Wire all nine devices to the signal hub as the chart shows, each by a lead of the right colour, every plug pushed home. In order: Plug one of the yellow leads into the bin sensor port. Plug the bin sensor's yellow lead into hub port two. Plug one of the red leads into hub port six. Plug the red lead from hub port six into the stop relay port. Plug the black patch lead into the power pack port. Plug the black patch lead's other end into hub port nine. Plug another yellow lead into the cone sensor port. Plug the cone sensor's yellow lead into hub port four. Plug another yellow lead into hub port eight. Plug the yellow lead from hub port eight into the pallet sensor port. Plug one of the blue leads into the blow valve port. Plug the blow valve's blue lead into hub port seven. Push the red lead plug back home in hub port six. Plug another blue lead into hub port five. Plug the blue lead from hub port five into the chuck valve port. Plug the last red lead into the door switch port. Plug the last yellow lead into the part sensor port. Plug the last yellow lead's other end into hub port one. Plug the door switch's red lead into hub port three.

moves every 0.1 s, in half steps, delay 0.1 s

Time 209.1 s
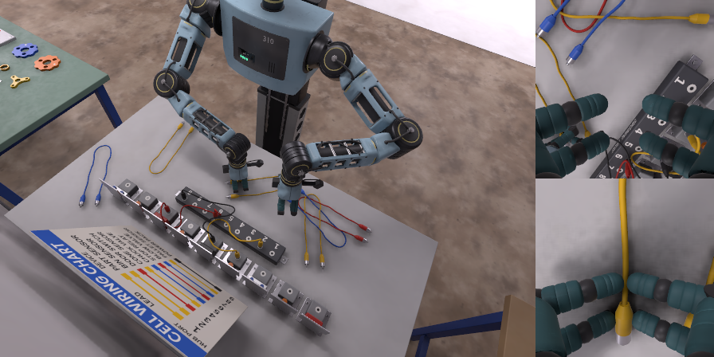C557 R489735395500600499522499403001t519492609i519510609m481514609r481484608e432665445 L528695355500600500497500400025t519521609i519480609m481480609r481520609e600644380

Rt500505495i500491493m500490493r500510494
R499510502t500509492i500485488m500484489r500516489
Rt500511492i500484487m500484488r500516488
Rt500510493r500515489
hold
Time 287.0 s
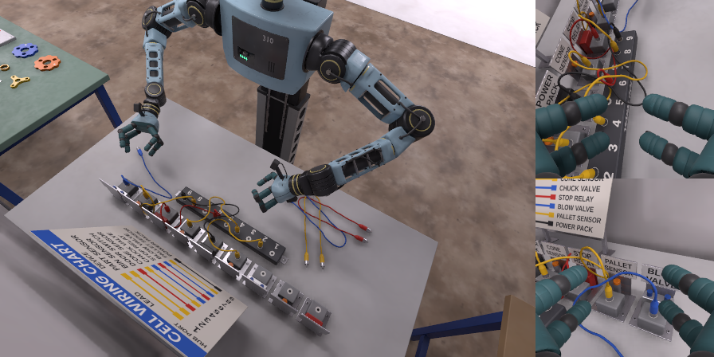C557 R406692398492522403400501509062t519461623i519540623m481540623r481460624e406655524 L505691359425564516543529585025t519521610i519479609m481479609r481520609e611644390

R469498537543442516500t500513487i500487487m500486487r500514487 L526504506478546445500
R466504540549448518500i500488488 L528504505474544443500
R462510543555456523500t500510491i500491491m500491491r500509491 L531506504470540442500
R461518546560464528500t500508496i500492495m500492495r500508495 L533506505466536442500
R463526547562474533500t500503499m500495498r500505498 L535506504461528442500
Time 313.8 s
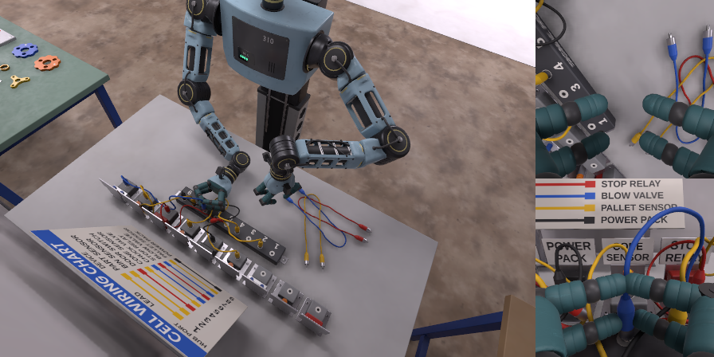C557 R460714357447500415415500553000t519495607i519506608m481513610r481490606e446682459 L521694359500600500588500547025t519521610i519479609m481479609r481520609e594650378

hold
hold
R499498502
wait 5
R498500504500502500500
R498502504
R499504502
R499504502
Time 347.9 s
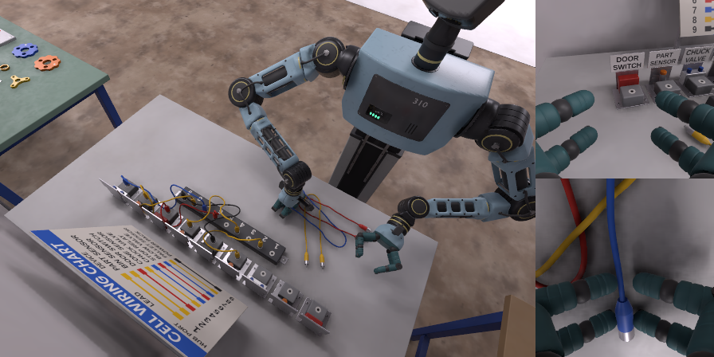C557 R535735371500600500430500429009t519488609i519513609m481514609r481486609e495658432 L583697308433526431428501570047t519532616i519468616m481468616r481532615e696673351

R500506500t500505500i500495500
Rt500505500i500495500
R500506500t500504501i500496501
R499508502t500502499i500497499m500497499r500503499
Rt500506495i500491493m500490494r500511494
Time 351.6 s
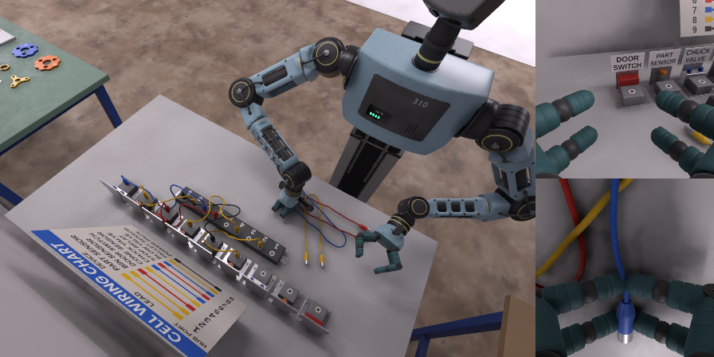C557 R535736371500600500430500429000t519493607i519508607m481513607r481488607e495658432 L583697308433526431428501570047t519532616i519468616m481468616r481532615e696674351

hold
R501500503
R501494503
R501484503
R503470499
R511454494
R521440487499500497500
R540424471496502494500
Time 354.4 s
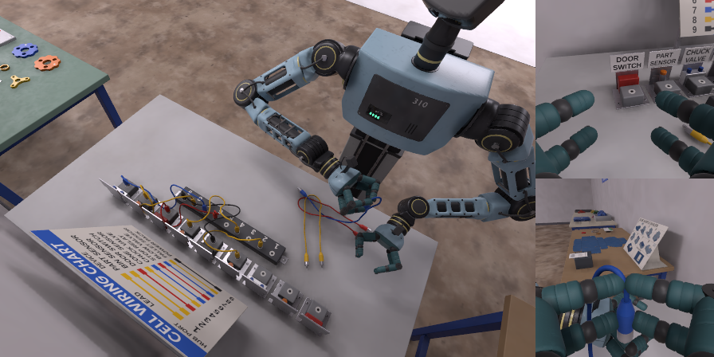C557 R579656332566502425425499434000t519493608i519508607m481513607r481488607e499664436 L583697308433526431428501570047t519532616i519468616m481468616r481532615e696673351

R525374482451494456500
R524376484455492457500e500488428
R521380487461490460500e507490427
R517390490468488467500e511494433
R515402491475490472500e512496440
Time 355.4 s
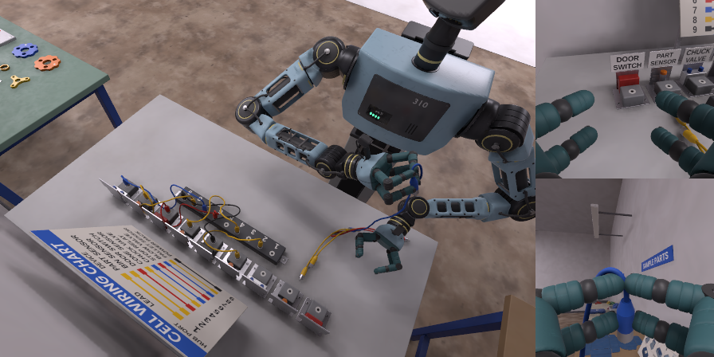C557 R586614326561445443432500427000t519493608i519507607m481513607r481488607e501662413 L583697308433526431428501570047t519532616i519468616m481468616r481532615e696673351

R503472499497498497500
hold
R501490503
hold
hold
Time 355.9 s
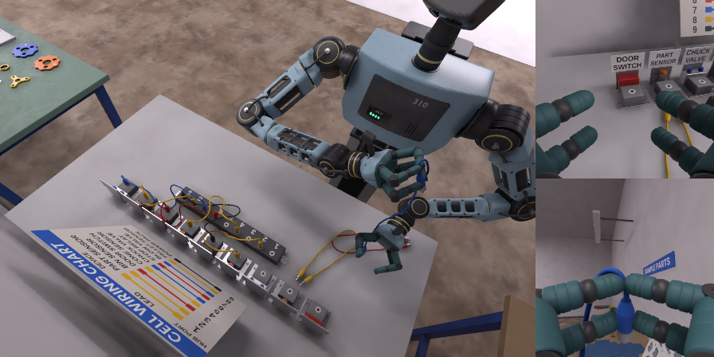C557 R586610326561443445433500426000t519493608i519507607m481513607r481488607e502662410 L583697308433526431428501570047t519532616i519468616m481468616r481532615e696673351

hold
hold
hold
hold
hold
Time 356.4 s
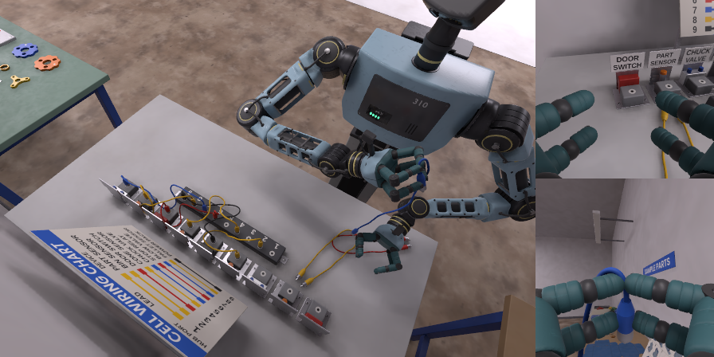C557 R586610326561443445433500426000t519493608i519507607m481513607r481488607e503662410 L583697308433526431428501570047t519532616i519468616m481468616r481532615e696673351

hold
hold
hold
hold
hold
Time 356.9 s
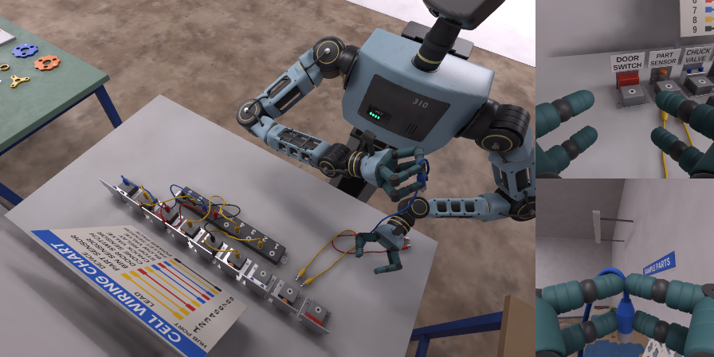C557 R586610326561443445433500426000t519493608i519507607m481513607r481488607e503662410 L583697308433526431428501570047t519532616i519468616m481468616r481532615e696673351

hold
hold
hold
hold
hold
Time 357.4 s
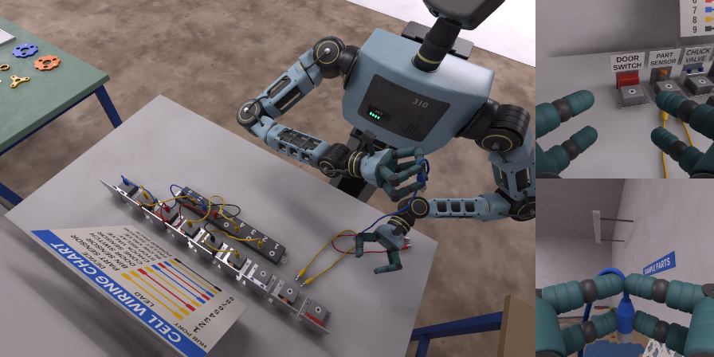C557 R586610326561443445433500426000t519493608i519507607m481513607r481488607e503662410 L583697308433526431428501570047t519532616i519468616m481468616r481532615e696673351

hold
hold
hold
hold
hold
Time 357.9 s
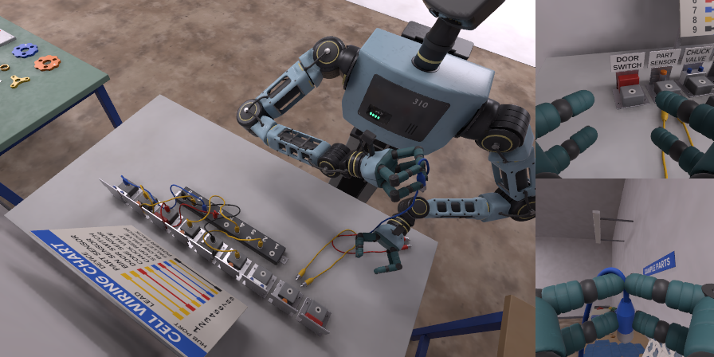C557 R586610326561443445433500426000t519493608i519507607m481513607r481488607e503662410 L583697308433526431428501570047t519532616i519468616m481468616r481532615e696673351

hold
hold
hold
hold
hold
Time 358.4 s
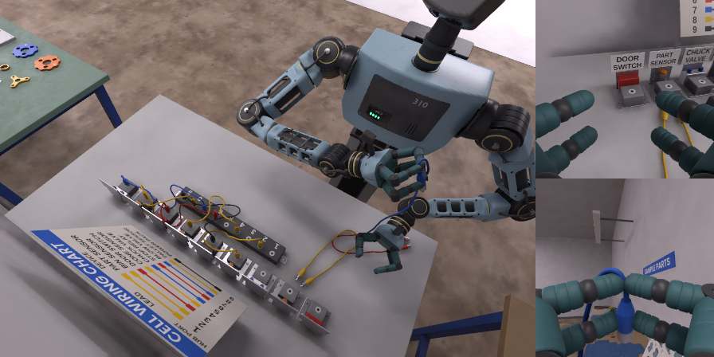C557 R586610326561443445433500426000t519493608i519507607m481513607r481488607e503662410 L583697308433526431428501570047t519532616i519468616m481468616r481532615e696673351

hold
hold
hold
hold
hold
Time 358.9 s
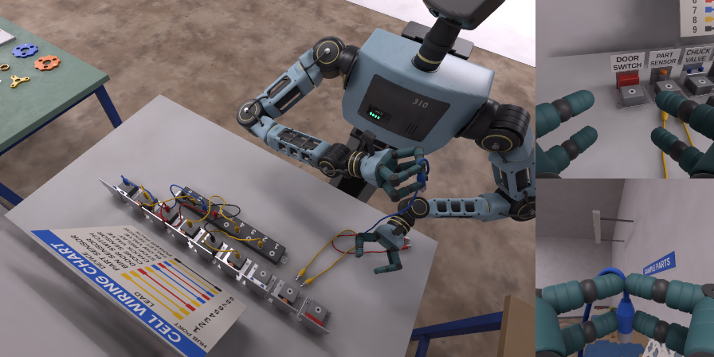C557 R586610326561443445433500426000t519493608i519507607m481513607r481488607e503662410 L583697308433526431428501570047t519532616i519468616m481468616r481532615e696673351

hold
hold
hold
hold
hold
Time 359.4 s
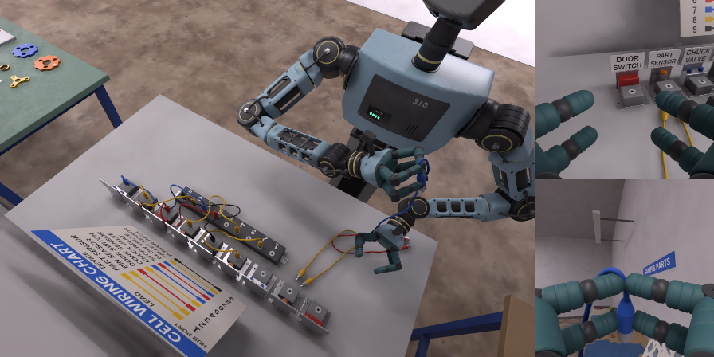C557 R586610326561443445433500426000t519493608i519507607m481513607r481488607e503662410 L583697308433526431428501570047t519532616i519468616m481468616r481532615e696673351

hold
hold
hold
hold
hold
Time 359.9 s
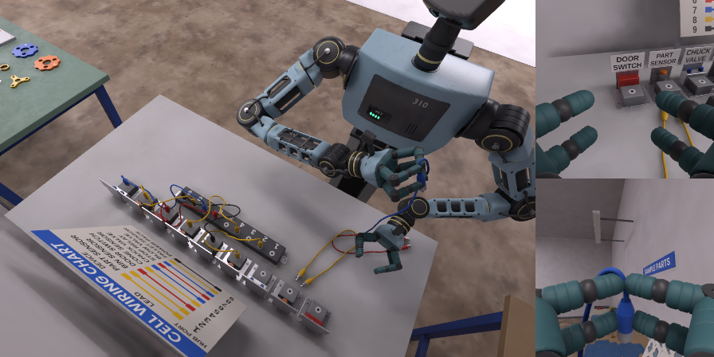C557 R586610326561443445433500426000t519493608i519507607m481513607r481488607e503662410 L583697308433526431428501570047t519532616i519468616m481468616r481532615e696673351

hold
hold
hold
hold
hold
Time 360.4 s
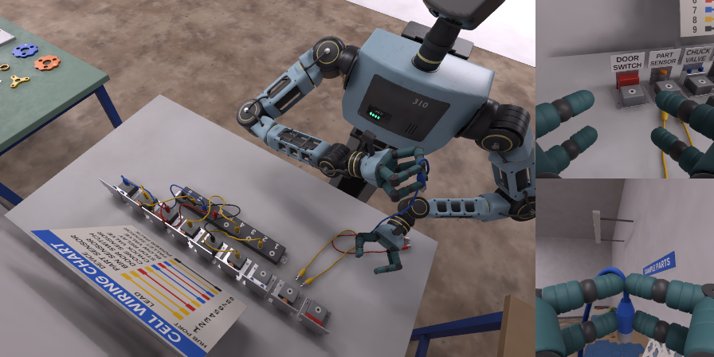C557 R586610326561443445433500426000t519493608i519507607m481513607r481488607e503662410 L583697308433526431428501570047t519532616i519468616m481468616r481532615e696673351

hold
hold
hold
hold
hold
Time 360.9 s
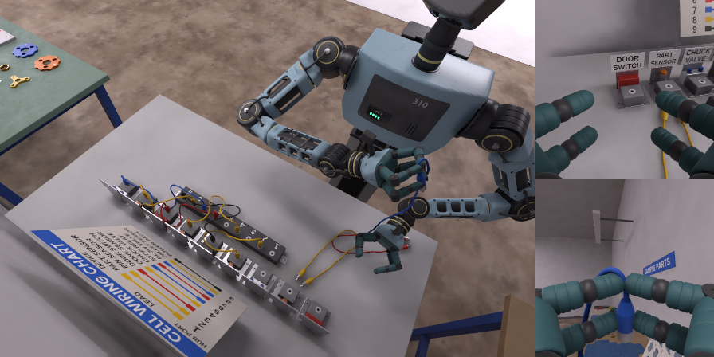C557 R586610326561443445433500426000t519493608i519507607m481513607r481488607e503662410 L583697308433526431428501570047t519532616i519468616m481468616r481532615e696673351

hold
hold
hold
hold
hold
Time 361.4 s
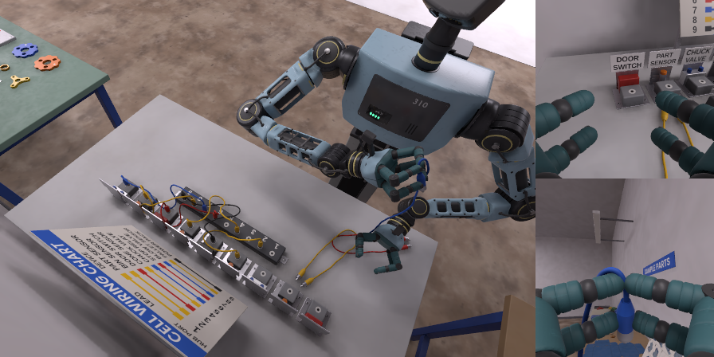C557 R586610326561443445433500426000t519493608i519507607m481513607r481488607e503662410 L583697308433526431428501570047t519532616i519468616m481468616r481532615e696673351

hold
hold
hold
R498500504
R495500507
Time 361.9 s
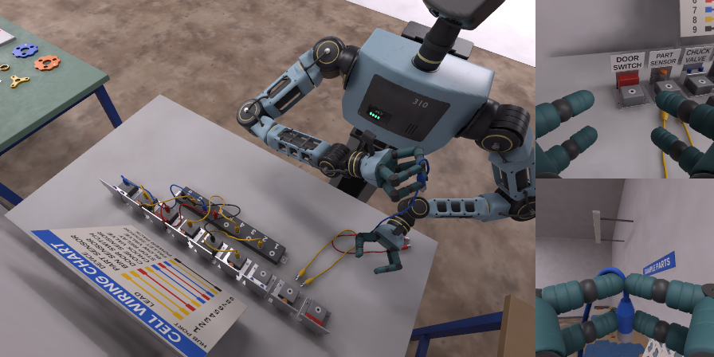C557 R586610326561443445433500426000t519493608i519507607m481513607r481488607e503662410 L583697308433526431428501570047t519532616i519468616m481468616r481532615e696673351

R493500512
R486498518
R478498526
R470498535498500499500
R461500542496500498500
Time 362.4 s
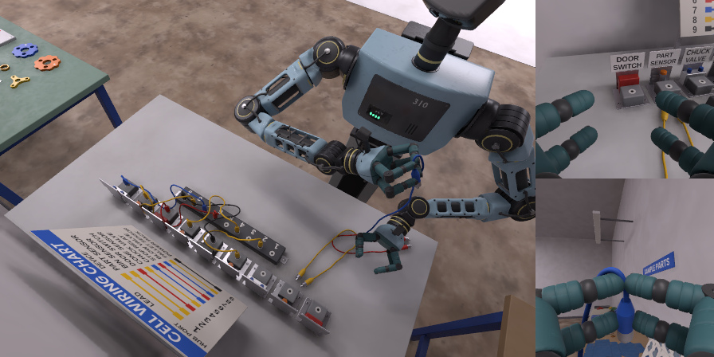C557 R583610328561443445433500426000t519493608i519507607m481513607r481488607e501661413 L583697308433526431428501570047t519532616i519468616m481468616r481532615e696673351

R452500551493498495500
R445502559489498491500
R442502566485498489500
R438502569482496486500
R436502570480496485500
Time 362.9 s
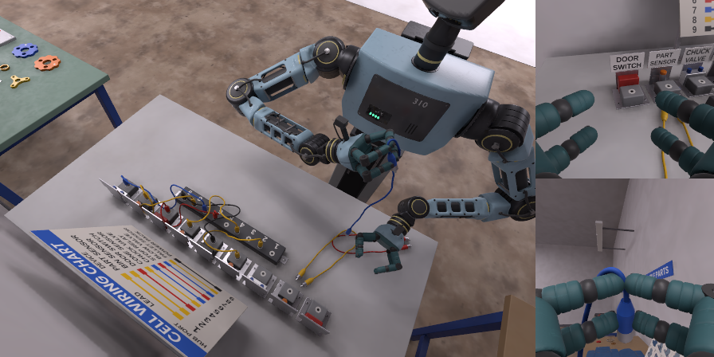C557 R573610339558437448433499426000t519493608i519507607m481513607r481488607e494655425 L583697308433526431428501570047t519532616i519468616m481468616r481532615e696673351

R436502570479496483500
R436504570481496483500
R436502570480496485500
R436502570484496487500
R436502570487498490500
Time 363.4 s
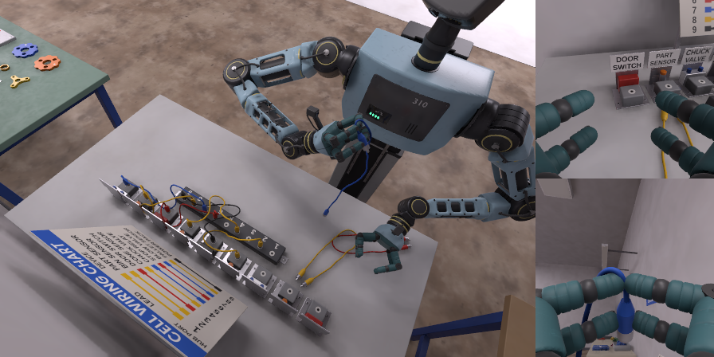C557 R559610353552426458435497424000t519493608i519507607m481513607r481488607e490649440 L583697308433526431428501570047t519532616i519468616m481468616r481532615e696673351

R434504570
R432506569496502498500
R432508569500504500500
R433512567503506503500
R430520562504510506500
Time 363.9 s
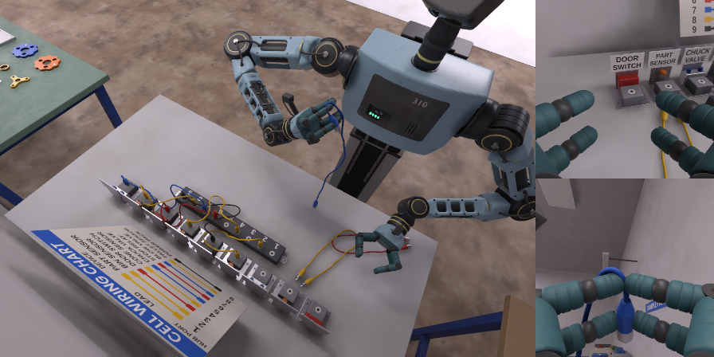C557 R545612367550424459434496425000t519493608i519507607m481513607r481488607e490637456 L583697308433526431428501570047t519532616i519468616m481468616r481532615e696673351

R431528556508512508500
R434542544509516508500
R437558532511518509500
R441574521513522510500
R445590512514526513500
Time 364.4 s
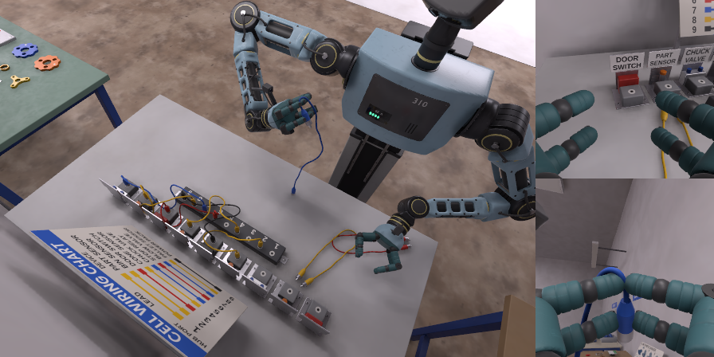C557 R532620376550430449427497432000t519493608i519507607m481513607r481488607e495621469 L583697308433526431428501570047t519532616i519468616m481468616r481532615e696673351

R448606504516532513500
R448620500518540514500
R451624497520548515500
R455622494520556515500
R459616494522562514500
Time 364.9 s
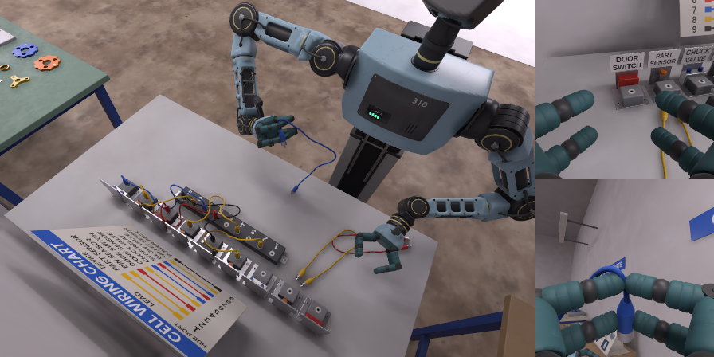C557 R520642376540441430412497453000t519493608i519507607m481513607r481488607e495621470 L583697308433526431428501570047t519532616i519468616m481468616r481532615e696673351

R462612493525564513500
R462610493526564511500
R463612491528564510500
R459614489530562506500
R456618486534560501500
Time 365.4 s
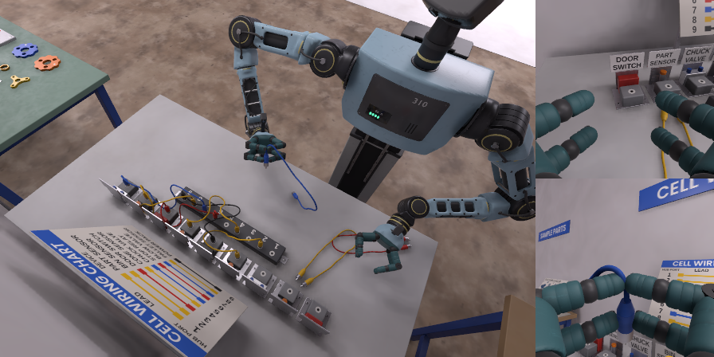C557 R511665374508456411400494494000t519493608i519508607m481513607r481488607e494628468 L583697308433526431428501570047t519532616i519468616m481468616r481532615e696673351

R453616482537558494500
R453612478540556488500
R451610473539556484500e501558472
R447606467537554479500
R440602451533550477500
